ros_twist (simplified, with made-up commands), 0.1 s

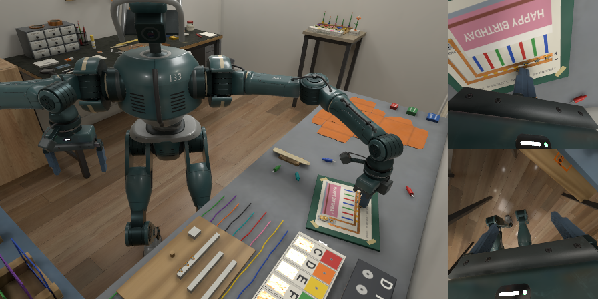R 363 -204 132, 0 0 -100, 0 -100 0, 110. L 474 598 21, -6 8 -100, -52 85 9, 0. Base. Camera 1031 80 635, -81 13 -57, 14 99 3

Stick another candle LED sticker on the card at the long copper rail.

right_twist: {linear: {x: 0.000, y: 0.000, z: 0.000}, angular: {x: 0.00, y: 0.00, z: 0.00}}
right_gripper: {position: 0.110}
left_twist: {linear: {x: -0.001, y: 0.001, z: 0.005}, angular: {x: 0.00, y: 0.00, z: 0.00}}
left_gripper: {position: 0.000}
cmd_vel: {linear: {x: 0.000, y: 0.000}, angular: {z: 0.00}}
